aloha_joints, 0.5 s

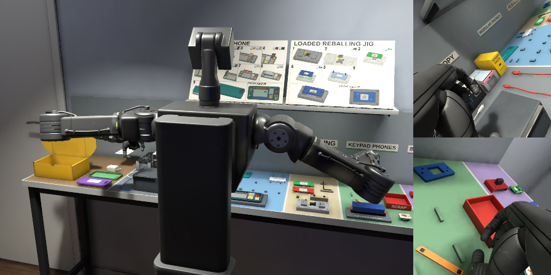R joints 3 62 -4 90 34 -61 71, 495 -553 60, 20 12 -97, 54 -84 0, 6, tips 15 26 90, 15 53 92, 5 36 63, -8 34 56, -18 33 50. L joints 93 108 -107 109 135 -42 -56, 385 418 173, 15 -30 -94, -81 51 -29, 39, tips 12 -4 96, 12 -74 97, 5 -36 62, -8 -33 55, -18 -33 49. Torso joints 770. Base. Camera -1007 -287 667, 93 26 -26, 27 -96 0
[1.627, 1.888, -1.868, 1.910, 2.358, -0.738, -0.979, 0.48, 0.012, -0.004, 0.096, 0.012, -0.074, 0.097, 0.005, -0.036, 0.062, -0.008, -0.033, 0.055, -0.018, -0.033, 0.049, 0.044, 1.090, -0.067, 1.567, 0.585, -1.069, 1.248, 0.08, 0.015, 0.026, 0.090, 0.015, 0.053, 0.092, 0.005, 0.036, 0.063, -0.008, 0.034, 0.056, -0.018, 0.033, 0.050, 0.770, 0.000, 0.000, 0.000]

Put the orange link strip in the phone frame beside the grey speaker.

[1.627, 1.885, -1.870, 1.908, 2.359, -0.737, -0.981, 0.49, 0.013, -0.004, 0.096, 0.013, -0.075, 0.097, 0.005, -0.036, 0.062, -0.008, -0.034, 0.055, -0.018, -0.033, 0.049, 0.105, 1.028, -0.125, 1.534, 0.522, -1.068, 1.256, 0.07, 0.015, 0.026, 0.090, 0.015, 0.053, 0.092, 0.005, 0.037, 0.063, -0.009, 0.034, 0.056, -0.018, 0.032, 0.050, 0.770, 0.000, 0.000, 0.000]
